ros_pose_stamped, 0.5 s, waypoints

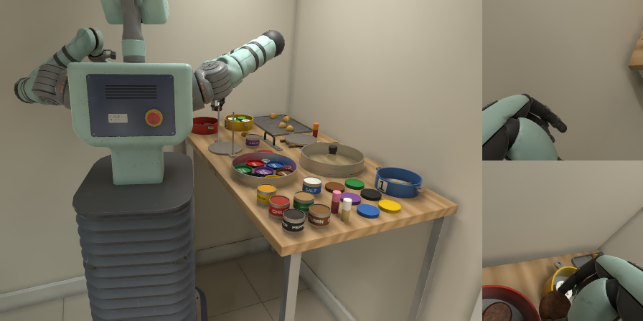R 520 -275 103, 12 12 -99, 71 -71 0, 22, tips 13 15 104, 13 63 105, 6 36 57. L 432 152 217, 0 -1 -100, -99 17 0, 28, tips 13 -12 104, 13 -67 106, 6 -37 62. Base. Camera -1052 -157 503, 91 -13 -38, -13 -99 3
right_pose: {position: {x: 0.5197, y: -0.2745, z: 0.1028}, orientation: {x: -0.921, y: -0.380, z: -0.078, w: 0.032}}
right_gripper: {position: 0.0216}
right_thumb: {thumb_x: 0.0128, thumb_y: 0.0154, thumb_z: 0.1043}
right_index: {index_x: 0.0126, index_y: 0.0627, index_z: 0.1052}
right_middle: {middle_x: 0.0056, middle_y: 0.0365, middle_z: 0.0565}
left_pose: {position: {x: 0.4318, y: 0.1517, z: 0.2173}, orientation: {x: 0.644, y: -0.765, z: 0.003, w: 0.002}}
left_gripper: {position: 0.0275}
left_thumb: {thumb_x: 0.0125, thumb_y: -0.0117, thumb_z: 0.1044}
left_index: {index_x: 0.0128, index_y: -0.0671, index_z: 0.1056}
left_middle: {middle_x: 0.0056, middle_y: -0.0365, middle_z: 0.0625}
base: {forward: 0.0000, left: 0.0000, turn_left: 0.000}

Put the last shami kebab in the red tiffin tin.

right_pose: {position: {x: 0.5260, y: -0.1822, z: 0.0689}, orientation: {x: -0.851, y: -0.518, z: -0.075, w: 0.047}}
right_gripper: {position: 0.0069}
right_thumb: {thumb_x: 0.0134, thumb_y: 0.0212, thumb_z: 0.1036}
right_index: {index_x: 0.0131, index_y: 0.0578, index_z: 0.1046}
right_middle: {middle_x: 0.0055, middle_y: 0.0365, middle_z: 0.0569}
left_pose: {position: {x: 0.4320, y: 0.1521, z: 0.2172}, orientation: {x: 0.644, y: -0.765, z: 0.003, w: 0.002}}
left_gripper: {position: 0.0280}
left_thumb: {thumb_x: 0.0127, thumb_y: -0.0117, thumb_z: 0.1044}
left_index: {index_x: 0.0128, index_y: -0.0670, index_z: 0.1056}
left_middle: {middle_x: 0.0056, middle_y: -0.0365, middle_z: 0.0626}
base: {forward: 0.0001, left: 0.0000, turn_left: 0.000}
